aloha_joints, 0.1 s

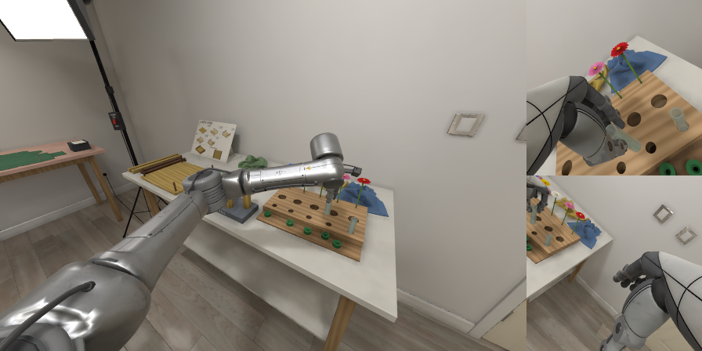R joints 13 106 31 111 -76 91 -148, 413 -383 371, 0 0 -100, 100 0 0, 104, tips 9 -10 133, 25 112 135, 7 113 135, -11 113 131. L joints 79 33 -59 96 53 -84 62, 725 -7 162, 0 0 -100, -97 23 -1, 14, tips 16 -34 134, 25 -63 135, 7 -64 135, -11 -46 60. Torso joints 612. Base. Head 21 27. Camera 141 30 520, 83 32 -45, 36 -93 0
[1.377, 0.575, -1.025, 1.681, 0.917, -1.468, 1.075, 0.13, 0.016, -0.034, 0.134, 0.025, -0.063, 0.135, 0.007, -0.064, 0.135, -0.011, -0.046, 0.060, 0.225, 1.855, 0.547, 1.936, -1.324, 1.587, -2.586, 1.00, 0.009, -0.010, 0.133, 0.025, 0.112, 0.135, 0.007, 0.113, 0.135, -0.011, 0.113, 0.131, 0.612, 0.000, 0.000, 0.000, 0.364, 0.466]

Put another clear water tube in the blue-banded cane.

[1.416, 0.635, -0.970, 1.702, 0.979, -1.534, 1.068, 0.00, 0.016, -0.049, 0.130, 0.025, -0.057, 0.133, 0.007, -0.057, 0.132, -0.011, -0.045, 0.061, 0.225, 1.856, 0.546, 1.936, -1.323, 1.585, -2.586, 1.00, 0.009, -0.010, 0.133, 0.025, 0.112, 0.135, 0.007, 0.113, 0.135, -0.011, 0.113, 0.131, 0.612, 0.000, 0.000, 0.000, 0.364, 0.467]
